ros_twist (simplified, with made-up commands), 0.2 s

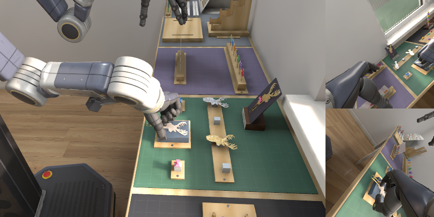R 493 -201 26, 29 -11 -95, 17 98 -7, 13, tips 17 27 106, 17 67 109, 6 43 74, -10 40 66, -21 39 59. L 511 52 208, 7 -17 -98, -92 36 -13, 96, tips 15 12 123, 21 -106 124, 4 -106 125, -13 -107 122, -28 -104 102. Camera 457 -671 475, 5 78 -63, 100 -9 -3

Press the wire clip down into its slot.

right_twist: {linear: {x: 0.023, y: -0.008, z: 0.100}, angular: {x: 0.00, y: 0.00, z: 0.00}}
right_gripper: {position: 0.013}
right_thumb: {thumb_x: 0.000, thumb_y: 0.000, thumb_z: 0.000}
right_index: {index_x: 0.000, index_y: 0.000, index_z: 0.000}
right_middle: {middle_x: 0.000, middle_y: 0.000, middle_z: 0.000}
right_ring: {ring_x: 0.000, ring_y: 0.000, ring_z: 0.000}
right_little: {little_x: 0.000, little_y: 0.000, little_z: 0.000}
left_twist: {linear: {x: 0.002, y: -0.001, z: -0.001}, angular: {x: 0.00, y: 0.00, z: 0.00}}
left_gripper: {position: 0.096}
left_thumb: {thumb_x: 0.000, thumb_y: 0.000, thumb_z: 0.000}
left_index: {index_x: 0.000, index_y: 0.000, index_z: 0.000}
left_middle: {middle_x: 0.000, middle_y: 0.000, middle_z: 0.000}
left_ring: {ring_x: 0.000, ring_y: 0.000, ring_z: 0.000}
left_little: {little_x: 0.000, little_y: 0.000, little_z: 0.000}
